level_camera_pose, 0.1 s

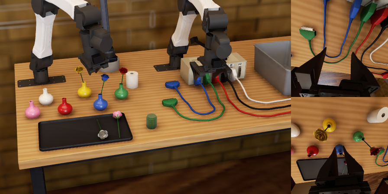R -198 715 1534, 10 98 16, 88 -16 45, 22. L 226 739 1544, -2 100 6, 96 0 28, 75. Camera 1647, 0 47 88, 100 0 0
R451679633510598516588484545022 L557685636498600506596500528075

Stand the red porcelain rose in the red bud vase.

R453678637505599510566490574022
